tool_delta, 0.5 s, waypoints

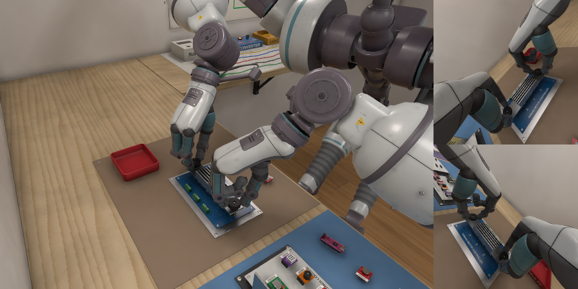R -44 416 545, -2 100 -3, -54 -3 -84, 10, tips 21 35 153, 24 76 155, 9 55 90. L 43 416 418, -3 100 -1, 99 3 17, 9, tips 21 -37 153, 23 -79 154, 9 -54 89. Camera 1322, 1 57 82, 100 -2 0

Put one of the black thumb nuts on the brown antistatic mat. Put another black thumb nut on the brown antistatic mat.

R501500498500500500490t501513497i502489496m500500492 L500500498500500500491t501490497i501509497m500500493
